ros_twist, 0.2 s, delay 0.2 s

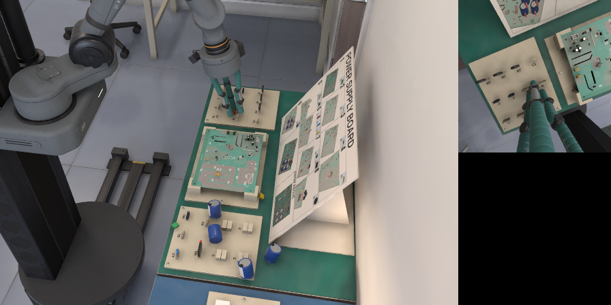R 511 182 828, 23 -4 -97, 34 -93 12, 21. Base. Camera 655 -861 1775, -10 67 -73, 99 15 0

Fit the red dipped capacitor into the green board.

twist: {linear: {x: 0.010, y: 0.006, z: -0.005}, angular: {x: 0.04, y: -0.04, z: 0.08}}
gripper: {position: 0.021}
cmd_vel: {linear: {x: 0.000, y: 0.000}, angular: {z: 0.00}}
